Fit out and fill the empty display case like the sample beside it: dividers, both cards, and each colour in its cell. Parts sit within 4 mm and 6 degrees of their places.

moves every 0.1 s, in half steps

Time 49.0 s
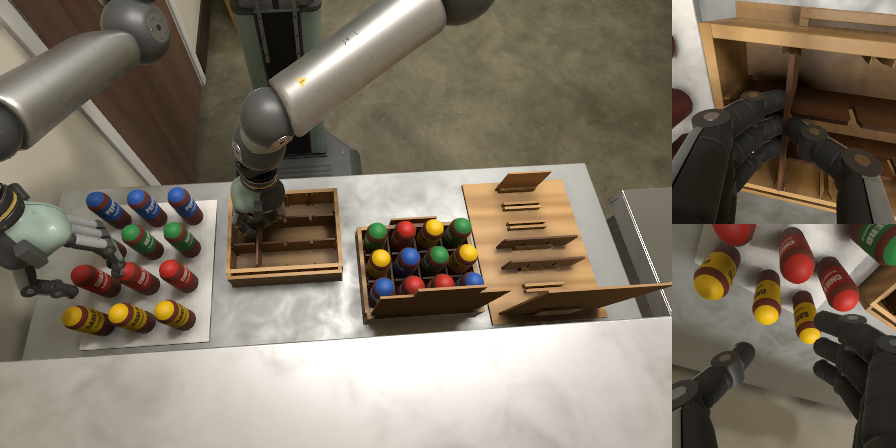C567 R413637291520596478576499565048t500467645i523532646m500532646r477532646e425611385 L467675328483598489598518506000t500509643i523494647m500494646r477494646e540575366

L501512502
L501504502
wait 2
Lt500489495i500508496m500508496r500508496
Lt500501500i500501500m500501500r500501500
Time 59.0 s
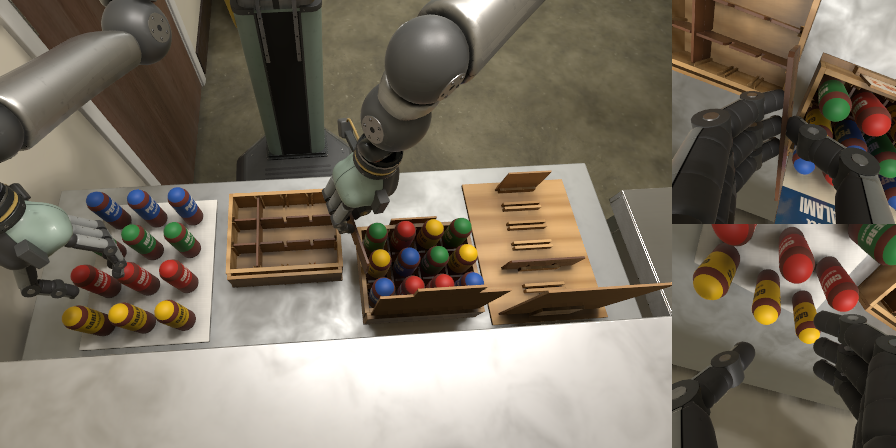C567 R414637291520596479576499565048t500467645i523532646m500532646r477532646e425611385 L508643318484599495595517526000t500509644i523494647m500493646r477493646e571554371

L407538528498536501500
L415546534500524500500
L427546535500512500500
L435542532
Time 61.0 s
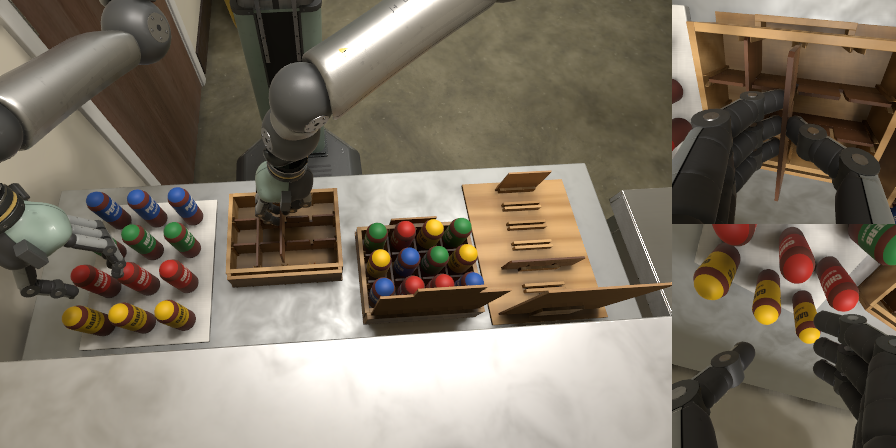C567 R414637291520596478576499565048t500467645i523532646m500532646r477532646e425611385 L480662329483599498598517507000t500509644i523494647m500493646r477493646e552566365

L503514503
L501512502
L500516503
L500522503
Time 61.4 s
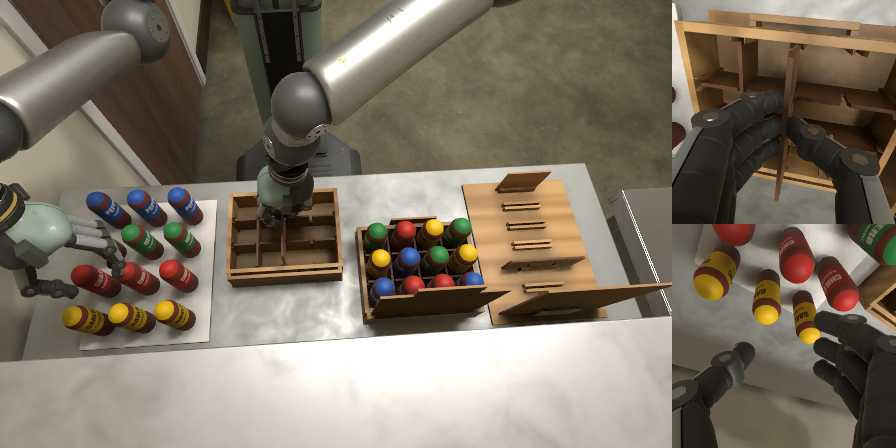C567 R414637291520596478576499565048t500467645i523532646m500532646r477532646e425611385 L480666329484599498598517507000t500509644i523494647m500493646r477493646e551568366

L501526502
L501526502
L501526502
L501526502
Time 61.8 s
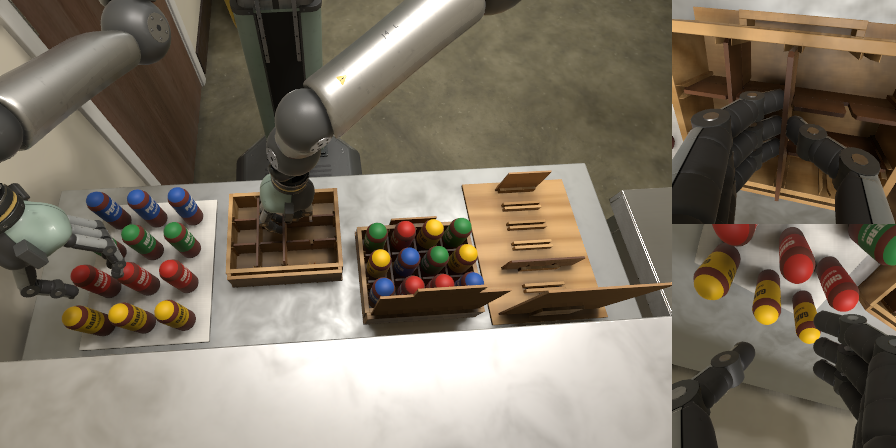C567 R413637291520596478576499565048t500467645i523532646m500532646r477532646e425611385 L480672329483599498598517507000t500509644i523494647m500493646r477493646e549572366

L500524503e490506501
L501522504
L501516502
L501512502
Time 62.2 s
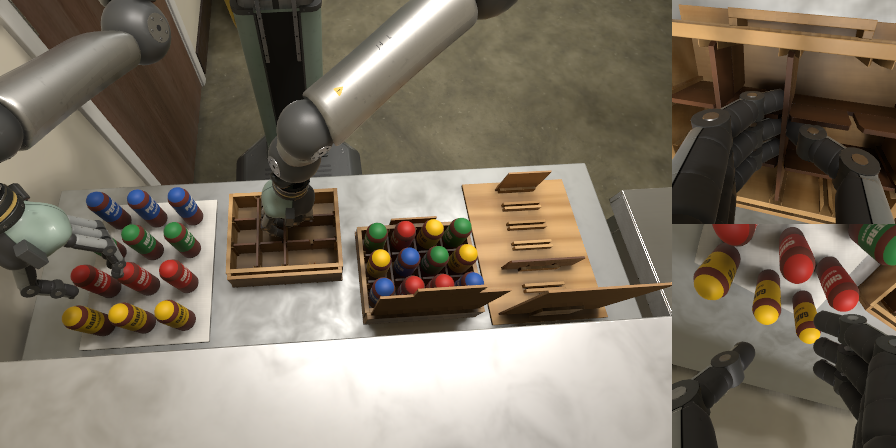C567 R413637291520596479576499565048t500467645i523532646m500532646r477532646e425611385 L480676329483599498598517507000t500509644i523494647m500493646r477493646e548573367

L503506503
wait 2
Lt500482491i500512495m500511495r500510496
L503500503t500494497i500504498m500504498r500503498
Lt500501500i500499500m500499500r500499500
hold
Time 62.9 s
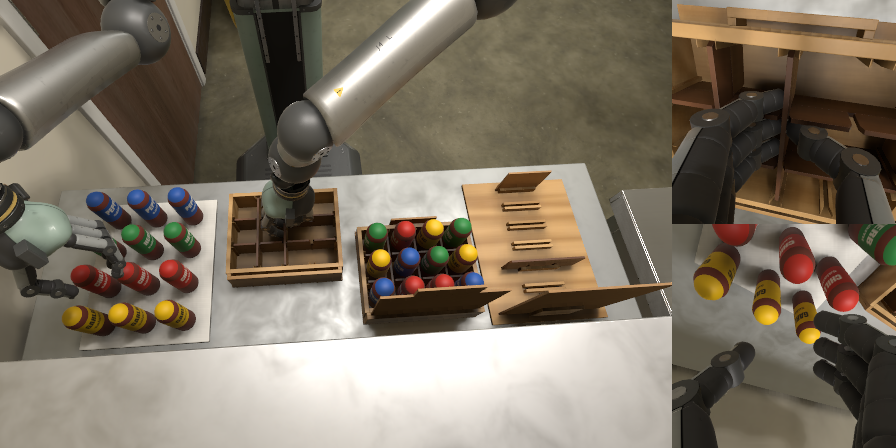C567 R413637291520596478576499565048t500467645i523532646m500532646r477532646e425611385 L480676329483599498598517507001t500510645i523492647m500492647r477492646e548574367

Lt500501500
L500498503i500499500m500499500r500499500
L500486503t500503500i500497500m500497500r500497500
L503472503t500506500i500492500m500493500r500493500
L510466502t500508500i500494500m500494500r500495500
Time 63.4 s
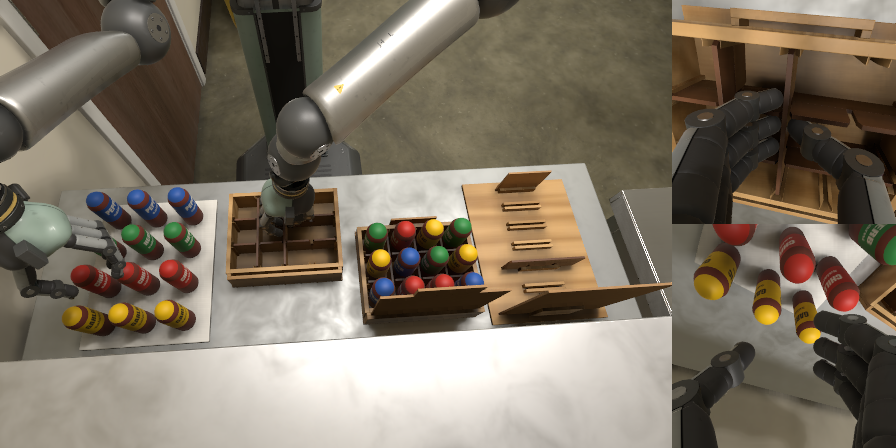C567 R413637290520596479576499565048t500467645i523532646m500532646r477532646e425611385 L480674329484599498598516507007t500513645i523489647m500489647r477489646e549572367

L521468500t500507500m500496500
L536464498t500503500
L550458496500496500500t500499500
L565450496500484500500
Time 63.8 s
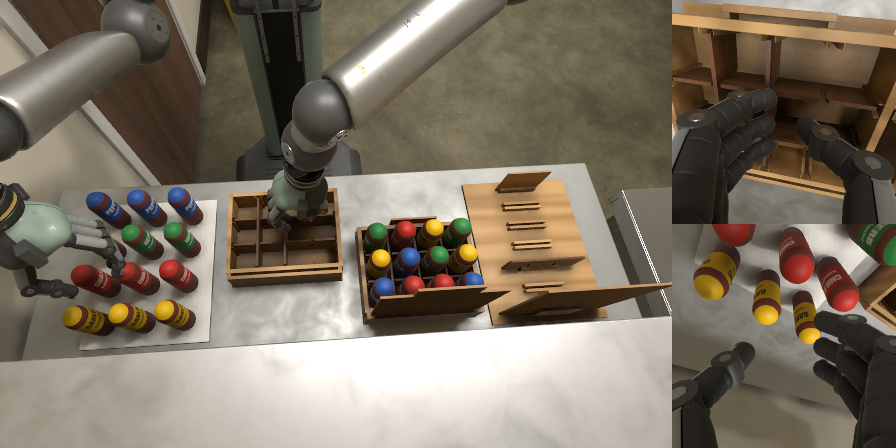C567 R413637291520596479576499565048t500467645i523532646m500532646r477532646e425611385 L487666328484599498598517508016t500518645i523485647m500485647r477485647e557568367

L580444497500470500500
L590442493500462500500e576468527
L594448492500460500500e570468529
L598456491500460500500e566474533
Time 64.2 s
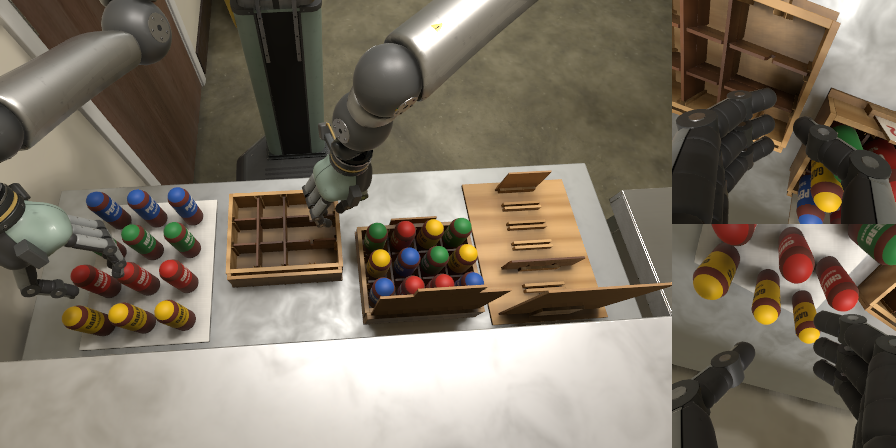C567 R414637291520596479576499565048t500467645i523532646m500532646r477532646e425611385 L503656327484599494594517530014t500517645i523485647m500485647r477485647e573562373

L601464489500460500500
L603472487500460500500
L606476485502458499500
L606482485502458499500
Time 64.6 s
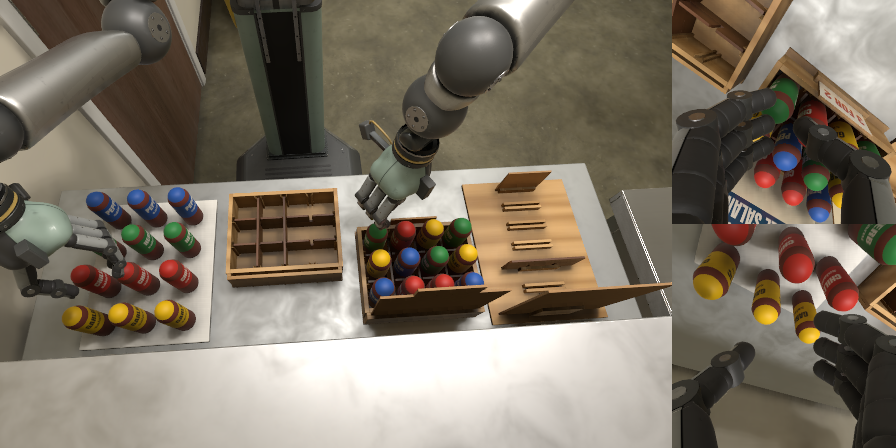C567 R414637291520596478576499565048t500467645i523532646m500532646r477532646e425611385 L529648323487599489578517560014t500517645i523485647m500485647r477485647e587558383

L606488485500460500500
L607494483500458500500
L607498483500458500500e526490527
L605502483500460500500e520488520
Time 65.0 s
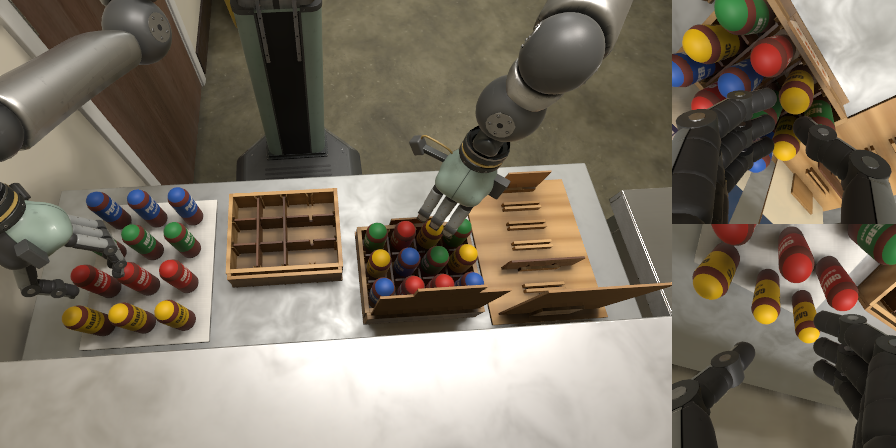C567 R414637291520596478576499565048t500467645i523532646m500532646r477532646e425611385 L553647320491599486555517582014t500517645i523485647m500485647r477485647e595556391

L603506482500460500500e514498517
L603510482500458500500e509506513
L603512482499458498500e505506509
L602518483499460498500e499506498
